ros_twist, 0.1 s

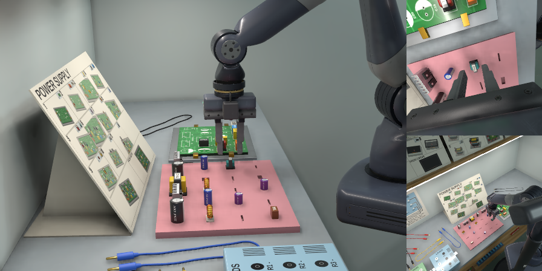R 380 240 59, 0 0 -100, -83 -55 0, 32. Camera -204 1293 453, 50 -81 -29, -85 -52 -3

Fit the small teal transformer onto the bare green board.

twist: {linear: {x: 0.004, y: -0.002, z: -0.061}, angular: {x: 0.01, y: 0.03, z: -0.03}}
gripper: {position: 0.032}
